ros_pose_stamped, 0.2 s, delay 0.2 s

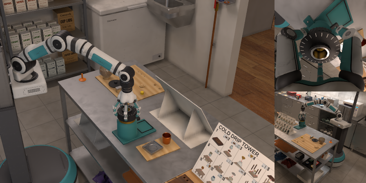R 550 -484 950, 0 0 -100, 16 -99 0, 106, tips 0 -62 147, 58 -18 147, 35 49 147, -36 49 147, -58 -19 146. Base. Camera -20 -2018 2146, 32 78 -54, 93 -37 1
pose: {position: {x: 0.5495, y: -0.4836, z: 0.9503}, orientation: {x: 0.997, y: 0.081, z: 0.000, w: 0.000}}
gripper: {position: 0.1057}
thumb: {thumb_x: 0.0000, thumb_y: -0.0618, thumb_z: 0.1465}
index: {index_x: 0.0581, index_y: -0.0184, index_z: 0.1466}
middle: {middle_x: 0.0354, middle_y: 0.0489, middle_z: 0.1468}
ring: {ring_x: -0.0356, ring_y: 0.0488, ring_z: 0.1465}
little: {little_x: -0.0583, little_y: -0.0187, little_z: 0.1465}
base: {forward: 0.0000, left: 0.0000, turn_left: 0.000}

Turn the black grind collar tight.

pose: {position: {x: 0.5487, y: -0.4827, z: 0.9519}, orientation: {x: 0.941, y: -0.340, z: 0.000, w: -0.001}}
gripper: {position: 0.0909}
thumb: {thumb_x: 0.0000, thumb_y: -0.0503, thumb_z: 0.1458}
index: {index_x: 0.0383, index_y: -0.0123, index_z: 0.1436}
middle: {middle_x: 0.0218, middle_y: 0.0324, middle_z: 0.1446}
ring: {ring_x: -0.0232, ring_y: 0.0325, ring_z: 0.1437}
little: {little_x: -0.0384, little_y: -0.0123, little_z: 0.1438}
base: {forward: 0.0001, left: 0.0001, turn_left: 0.000}
